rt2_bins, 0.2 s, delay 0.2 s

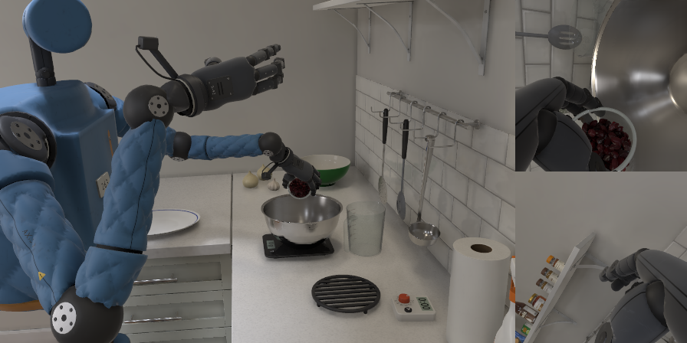R 430 -177 647, 22 96 16, 97 -23 6, 96, tips 17 -13 122, 29 106 124, 6 107 125, -18 107 121. L 598 439 189, -2 66 -75, -97 18 18, 73, tips 17 -6 124, 28 -97 125, 6 -95 125, -17 -92 121. Camera 418 -1027 702, 3 96 -29, 100 -5 -5

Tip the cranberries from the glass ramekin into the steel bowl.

0 128 128 128 128 128 128 0 128 128 128 128 128 128 128 128 128 128 128 128 129 125 130 150 130 117 100 128 128 128 128 128 128 128 128 128 128 128 128
